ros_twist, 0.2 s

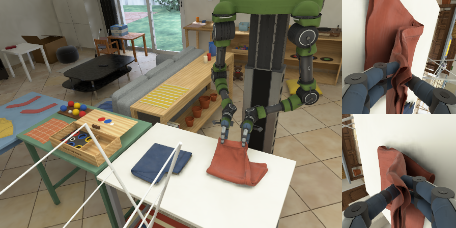R 445 -69 880, 75 16 -64, -63 -13 -77, 0, tips 0 -5 145, 12 10 148, -12 10 147. L 427 53 883, 80 11 -59, 58 8 81, 0, tips 0 7 145, 12 -8 147, -12 -6 148. Base. Camera 1603 404 1852, -69 -50 -52, -53 84 -9

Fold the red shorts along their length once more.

right_twist: {linear: {x: 0.050, y: 0.021, z: 0.081}, angular: {x: -0.05, y: 0.09, z: -0.04}}
right_gripper: {position: 0.000}
right_thumb: {thumb_x: 0.000, thumb_y: 0.000, thumb_z: 0.000}
right_index: {index_x: 0.000, index_y: 0.000, index_z: 0.000}
right_middle: {middle_x: 0.000, middle_y: 0.000, middle_z: 0.000}
left_twist: {linear: {x: 0.056, y: 0.021, z: 0.066}, angular: {x: -0.05, y: 0.09, z: 0.00}}
left_gripper: {position: 0.000}
left_thumb: {thumb_x: 0.000, thumb_y: 0.000, thumb_z: 0.000}
left_index: {index_x: 0.000, index_y: 0.000, index_z: 0.000}
left_middle: {middle_x: 0.000, middle_y: 0.000, middle_z: 0.000}
cmd_vel: {linear: {x: 0.000, y: 0.000}, angular: {z: 0.00}}
